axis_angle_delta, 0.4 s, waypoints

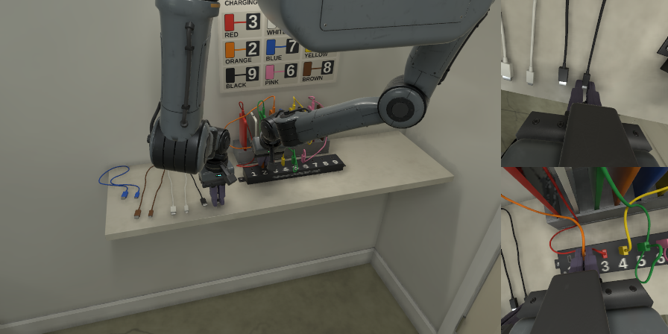R 441 9 839, 51 0 -86, -1 -100 -1, 7. L 332 182 793, 0 0 -100, 9 -100 0, 11. Base. Camera -553 337 1514, 80 -23 -56, -27 -96 1

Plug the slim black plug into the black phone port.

right position: -0.3 0.0 -0.4; rotation: -0.32 0.95 0.06 0.8; gripper: 0.0
left position: -0.1 0.0 0.0; gripper: 0.0
base: 0.0 0.0 0.0
